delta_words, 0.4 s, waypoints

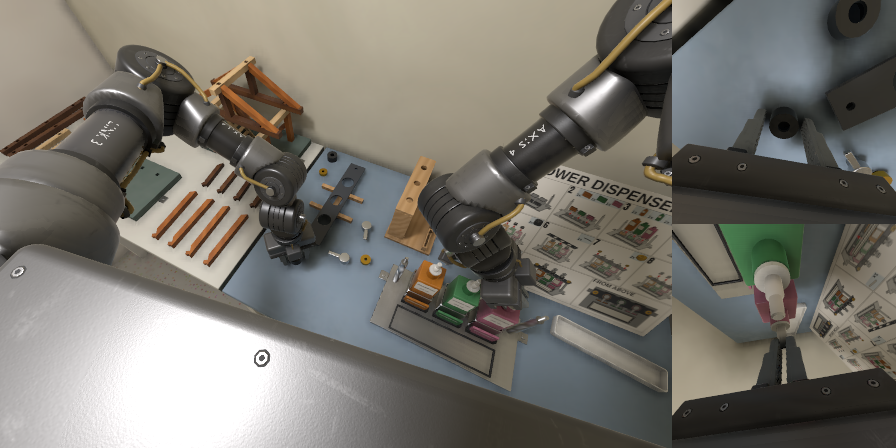R 345 506 151, 66 71 -23, 33 1 94, 8. L -107 662 305, 0 100 1, 95 0 33, 48. Base. Camera 677, 0 85 53, 100 0 0

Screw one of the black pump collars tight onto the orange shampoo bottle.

R down 1 tipaway 0 close 8 L right 0 tipnear 1 close 48 B500500500
